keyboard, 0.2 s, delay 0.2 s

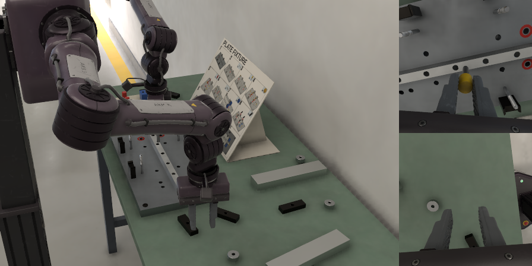R 8 796 954, 0 100 0, -99 0 -16, 34. L -131 824 1454, 0 100 0, -3 0 100, 18. Base. Camera 963, 0 50 86, 100 0 0

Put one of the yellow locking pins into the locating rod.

L> d18 r1 s44 e3 x18
